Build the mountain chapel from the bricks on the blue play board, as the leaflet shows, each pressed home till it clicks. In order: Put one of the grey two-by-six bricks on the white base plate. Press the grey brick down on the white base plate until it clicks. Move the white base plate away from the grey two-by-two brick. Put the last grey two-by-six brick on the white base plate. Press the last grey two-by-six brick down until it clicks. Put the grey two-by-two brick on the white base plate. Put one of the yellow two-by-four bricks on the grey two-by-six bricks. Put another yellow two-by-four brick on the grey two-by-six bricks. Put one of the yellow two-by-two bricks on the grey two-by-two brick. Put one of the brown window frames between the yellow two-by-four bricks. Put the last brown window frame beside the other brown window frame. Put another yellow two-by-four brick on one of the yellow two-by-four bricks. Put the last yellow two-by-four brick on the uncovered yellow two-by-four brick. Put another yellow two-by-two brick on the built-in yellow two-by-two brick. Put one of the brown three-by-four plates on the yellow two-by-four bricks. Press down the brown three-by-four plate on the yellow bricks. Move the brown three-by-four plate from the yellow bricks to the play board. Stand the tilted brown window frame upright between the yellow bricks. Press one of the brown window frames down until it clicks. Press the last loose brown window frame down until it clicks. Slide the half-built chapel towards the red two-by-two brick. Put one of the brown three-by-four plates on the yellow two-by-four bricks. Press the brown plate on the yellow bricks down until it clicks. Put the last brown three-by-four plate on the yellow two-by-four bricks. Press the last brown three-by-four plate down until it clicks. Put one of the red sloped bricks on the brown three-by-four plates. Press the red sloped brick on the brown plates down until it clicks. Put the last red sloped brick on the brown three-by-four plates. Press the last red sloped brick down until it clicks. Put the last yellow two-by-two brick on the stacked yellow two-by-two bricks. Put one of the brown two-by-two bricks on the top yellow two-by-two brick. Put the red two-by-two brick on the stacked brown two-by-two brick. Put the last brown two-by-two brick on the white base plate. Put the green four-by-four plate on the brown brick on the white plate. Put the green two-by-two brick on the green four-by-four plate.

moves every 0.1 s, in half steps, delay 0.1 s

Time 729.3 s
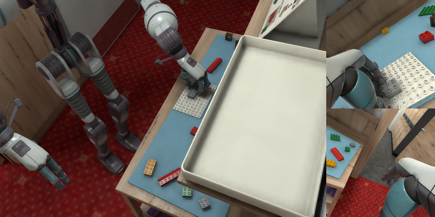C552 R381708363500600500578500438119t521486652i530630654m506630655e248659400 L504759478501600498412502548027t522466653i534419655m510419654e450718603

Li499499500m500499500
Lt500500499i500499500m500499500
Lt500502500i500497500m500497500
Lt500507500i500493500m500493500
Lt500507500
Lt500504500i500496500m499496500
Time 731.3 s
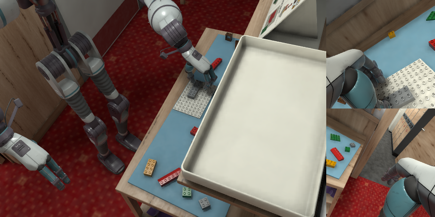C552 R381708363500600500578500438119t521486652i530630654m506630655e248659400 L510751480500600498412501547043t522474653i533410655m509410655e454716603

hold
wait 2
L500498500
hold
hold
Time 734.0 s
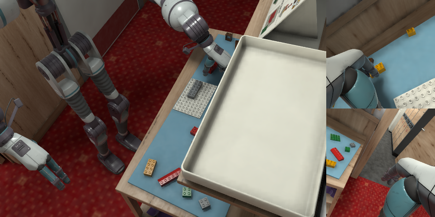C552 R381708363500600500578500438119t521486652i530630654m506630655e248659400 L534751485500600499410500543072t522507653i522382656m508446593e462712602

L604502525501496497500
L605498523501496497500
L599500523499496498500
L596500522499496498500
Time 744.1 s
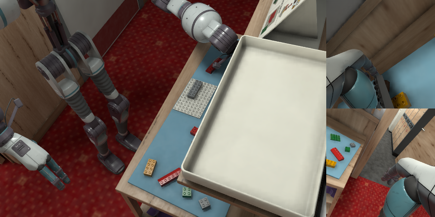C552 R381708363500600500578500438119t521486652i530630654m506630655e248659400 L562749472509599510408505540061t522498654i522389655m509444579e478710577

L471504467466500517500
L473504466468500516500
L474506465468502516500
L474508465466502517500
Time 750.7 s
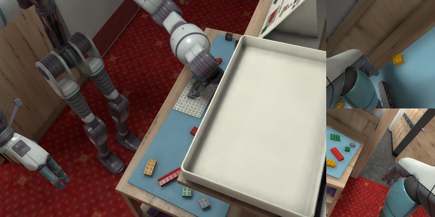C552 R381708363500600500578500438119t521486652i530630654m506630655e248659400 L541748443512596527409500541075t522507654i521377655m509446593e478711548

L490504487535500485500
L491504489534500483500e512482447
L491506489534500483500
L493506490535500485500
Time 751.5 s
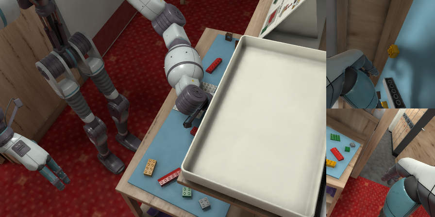C552 R381708363500600500578500438119t521486652i530630654m506630655e248659400 L538749441528571564408500540075t522507654i521377655m509446593e480707529

hold
hold
L502496504485502506500
L504492509471502514500
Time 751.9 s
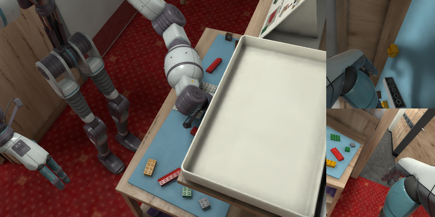C552 R381708363500600500578500438119t521486652i530630654m506630655e248659400 L538749441528571565408500540075t522507654i521377655m509446593e480707529

L508494518466500517500
L509498522466500517500
L509500522466500517500e498512566
L512500523466500517500e497510569
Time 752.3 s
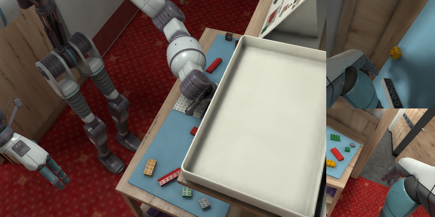C552 R381708363500600500578500438119t521486652i530630654m506630655e248659400 L539749443520586546409499541075t522507654i521377655m509446593e479710541

L512502523464500517500e490512569
L511506526464500517500e486514569
L511504526465500515500e485512567
L511506526465500515500e482512566
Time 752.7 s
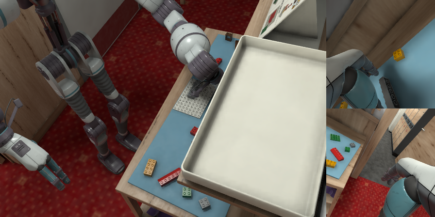C552 R381708363500600500578500438119t521486652i530630654m506630655e248659400 L541750447507598519409499542075t522507654i521377655m509446593e477713558

L511504526464500517500e482510564
L510506524464500517500e479510563
L512506523463500516500
L510508524465500515500
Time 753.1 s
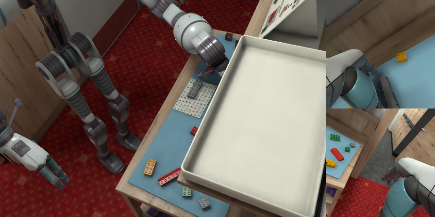C552 R381708363500600500578500438119t521486652i530630654m506630655e248659400 L543750451497600497409499542075t522507654i521377655m509446593e474714569

L511508526466500517500
L510510524464500517500
L510510524464500517500
L510510524465500515500
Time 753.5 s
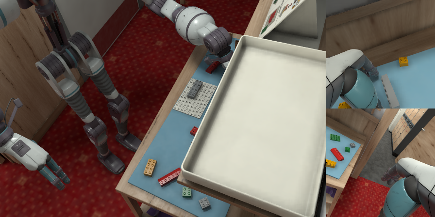C552 R381708363500600500578500438119t521486652i530630654m506630655e248659400 L545752455485595471410499543075t522507654i521377655m509446593e469715580

L511510521465500515500
L509512520464500517500
L508512518464500517500
L506512515467500514500
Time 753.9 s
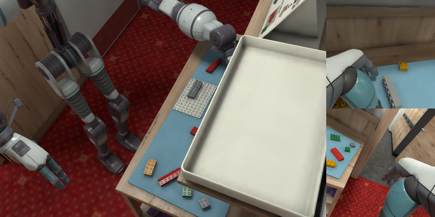C552 R381708363500600500578500438119t521486652i530630654m506630655e248659400 L546753459473580446410499543075t522507654i521377655m509446593e464716590

L504510509480500509500
L501504502491500504500
hold
hold
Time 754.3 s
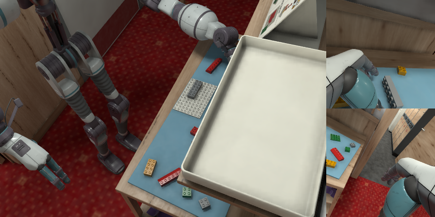C552 R381708363500600500578500438119t521486652i530630654m506630655e248659400 L547754460469570436410500544075t522507654i521377655m509446593e462717591

L502504484
L505508470
L503514460
L499520461
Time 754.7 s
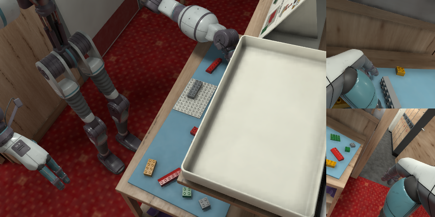C552 R381708363500600500578500438119t521486652i530630654m506630655e248659400 L547755457469570436410500544075t522507654i521377655m509446593e463717588

L494522470
L491516480
L494508492
hold
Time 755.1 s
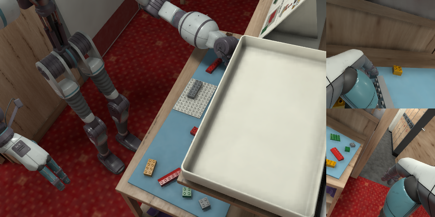C552 R381708363500600500578500438119t521486652i530630654m506630655e248659400 L546759450469570436410500544075t522507654i521377655m509446593e463719582

hold
hold
hold
Lt500497500i500503500
Li500503500
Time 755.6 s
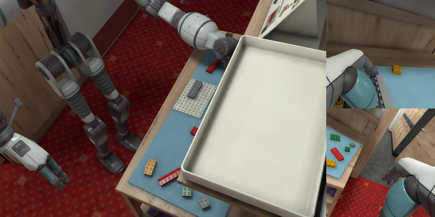C552 R381708363500600500578500438119t521486652i530630654m506630655e248659400 L546760450469570436410500544075t522507654i521378655m509446593e463719582

Lt500497499i500502499
Lt500497499i500493498
Lt500496500
Lt500499500i500493498
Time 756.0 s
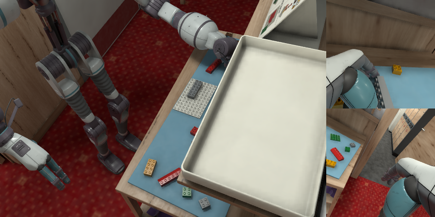C552 R381708363500600500578500438119t521486652i530630654m506630655e248659400 L546760450469570436410500544068t522502653i522382656m509446593e463719582

Lt500486501i500509501m500500498
Lt501473501i501523502m500501496
Lt501464499i502531501
Lt501471497i502523497m500500496
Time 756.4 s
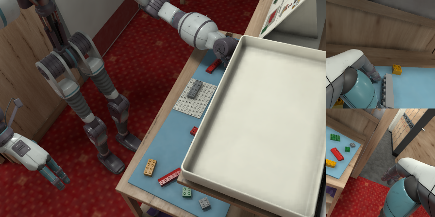C552 R381708363500600500578500438119t521486652i530630654m506630655e248659400 L546760450469570436410500544039t522484654i523402659m509446590e463719582

Lt503452486i506541483m500500496
L499498498502500499500t499510500i501517497m500499504
L499488498509500496500t498518503i498502501
L498478496517500493500t499520504i497494503
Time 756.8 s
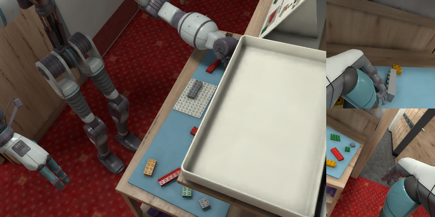C552 R381708363500600500578500438119t521486652i530630654m506630655e248659400 L546759450470573438410500544006t522466652i525433655m509446591e463719582

L498476494525500487500t499501501i499499500
L497484493531500485500t500492500i500504500
L495488489532500484500t500490500
L495492489532500484500t500492500
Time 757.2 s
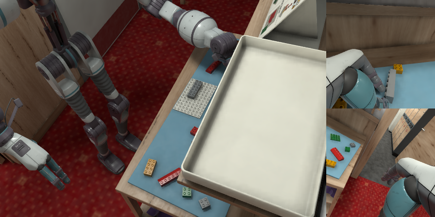C552 R381708363500600500578500438119t521486652i530630654m506630655e248659400 L546755449478586454410500543005t521465653i525433656m509446592e466718579

L495498489535502485500t500494500
L495498489535502485500t500495500
L495500489534500483500t500495500
L495502489532500484500t500495500
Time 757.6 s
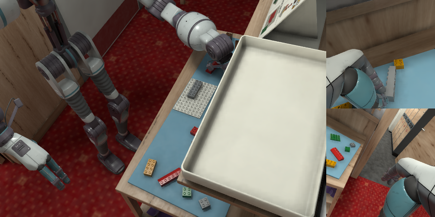C552 R381708363500600500578500438119t521486652i530630654m506630655e248659400 L545755448487596474410499544000t521459653i525435655m509446593e470717573

L495500487532500484500t500495500
L495500487534500483500t501494498i502508497
L495502487534500483500m500500498
L495504487534502483500t501494498i501508497m500500497
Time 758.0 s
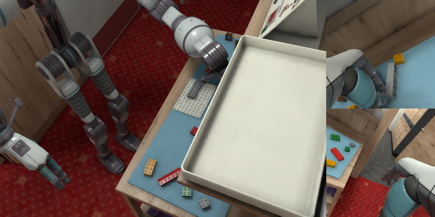C552 R381708363500600500578500438119t521486652i530630654m506630655e248659400 L545755447500600501410500543000t521455653i526438654m509446592e474715563

L492506486535502485500i500504499e519488453
L492506486533500486500t501492498i500505498m500500498e518486451
L494506485532500484500t502492498i501506498m500500498
L494508485534502483500
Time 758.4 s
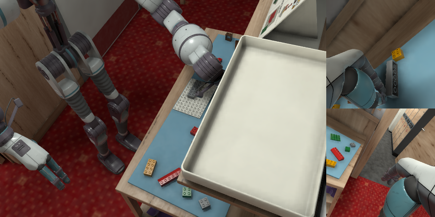C552 R381708363500600500578500438119t521486652i530630654m506630655e248659400 L545755446512596525410500543000t520455653i526439654m509446589e478712553

L492510486535502485500t502490498i501507498m500500498
L492512486533500486500t502490497i501508497
L492514486533500486500t503489497i502509497m500500498
L493516488533500486500t503489496i502510496
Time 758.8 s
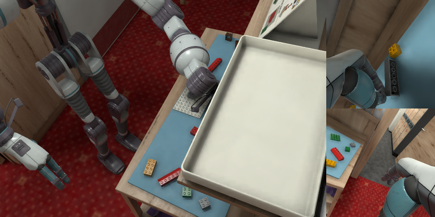C552 R381708363500600500578500438119t521486652i530630654m506630655e248659400 L544755445523585548410500543000t520453653i525438654m509446587e479710542

L493520488533502486500t503488496i502512495
L493526488531502487500t503487496m500500499
L492524492520502491500t503486496i503513495
Lt503485495i503514495m500500499
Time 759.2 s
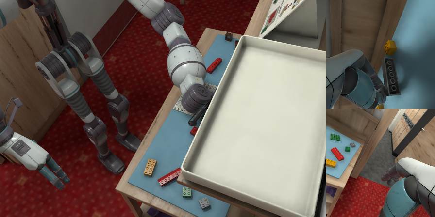C552 R381708363500600500578500438119t521486652i530630654m506630655e248659400 L544755444530571563410501543000t520452652i525438654m509446586e479708534

L496520495t503485495i503515494m500500499
L496522495t503484494i502517493
L494520496i501516493m500500499
L492506497489500509500t501500500i498500499m500500501
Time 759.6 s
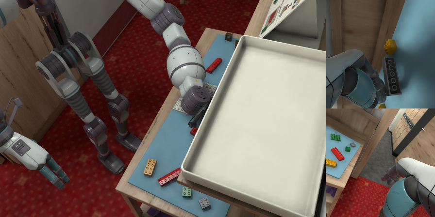C552 R381709364500600500578500438119t521486652i530630654m506630655e248659400 L544755445531570564410501543000t521451652i528439654m509446584e479708533

L492490501478500516500t500531504i495469505m500500505e507506536
L497476508470502517500t501547503i496445502m500500507e509504553
L500472515468500518500t501549500i497449500m500500507
L498476525467500519500t500530497i498467496
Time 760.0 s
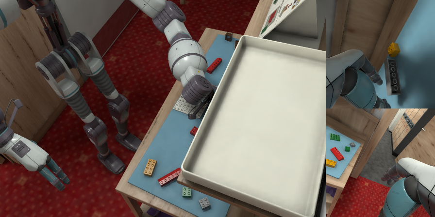C552 R381708363500600500578500438119t521486652i530630654m506630655e248659400 L543752444525582551410500543044t521486656i522398659m509446590e480709539

L492486527467500519500t500514497
L493492529468498518500
L496492526468498518500i500498499
L497492523468500518500
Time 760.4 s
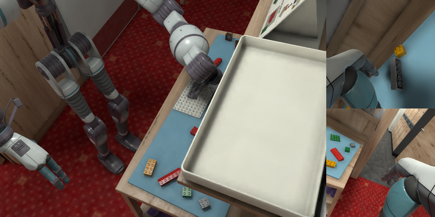C552 R381708363500600500578500438119t521486652i530630654m506630655e248659400 L541749449513595530410499543074t521507653i521379655m509446593e478712552

L497492523468500516500
L498492520468498516500i500496499e484506561
L499496518469498515500
L500498511481500510500
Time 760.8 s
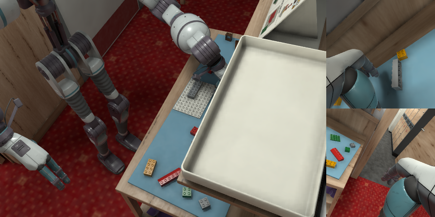C552 R381708363500600500578500438119t521486652i530630654m506630655e248659400 L540747453502600506410499543073t521507653i522381656m509446593e475714565

hold
hold
hold
L509510492500510500500t501497500i500499499
